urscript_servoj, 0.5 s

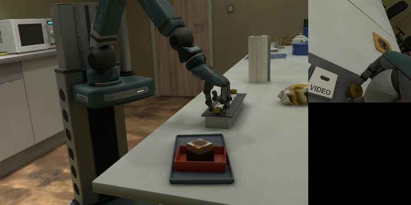R joints -10 21 118 5 0, 582 105 59, 0 0 -100, 99 17 0, 17, tips 16 25 125, 15 71 125, 6 45 69. Torso joints 470. Base. Camera 1216 -565 318, -80 55 -24, 58 81 -8
servoj([-0.1695, 0.3614, 2.0515, 0.0869, 0.0024])
rq_move(209)
set_thumb([0.016, 0.025, 0.125])
set_index([0.015, 0.071, 0.125])
set_middle([0.006, 0.045, 0.069])
set_torso([0.470])
set_base([0.000, 0.000, 0.0000])

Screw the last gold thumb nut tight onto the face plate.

rq_move(254)
set_thumb([0.002, 0.039, 0.124])
set_index([0.029, 0.057, 0.124])
set_middle([0.006, 0.045, 0.068])
set_base([0.000, 0.000, 0.0001])
